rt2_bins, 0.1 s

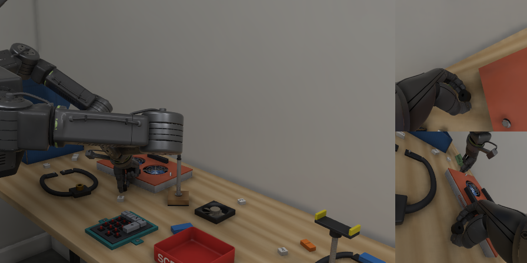R 448 16 12, 0 0 -100, 72 70 0, 28, tips 13 19 104, 20 60 105, 5 60 105, -8 34 56, -18 33 50. L 572 282 13, 0 0 -100, -81 -58 0, 26, tips 13 -20 105, 20 -59 105, 5 -59 105, -8 -34 56, -17 -33 50. Base. Camera -202 -1167 629, 59 75 -31, 79 -61 3

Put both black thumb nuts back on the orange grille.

0 128 128 128 128 128 128 186 128 129 128 128 127 128 128 127 128 128 128 128 128 128 128 128 128 128 128 128 128 232 128 127 128 128 129 128 128 130 128 128 128 128 128 128 128 128 128 128
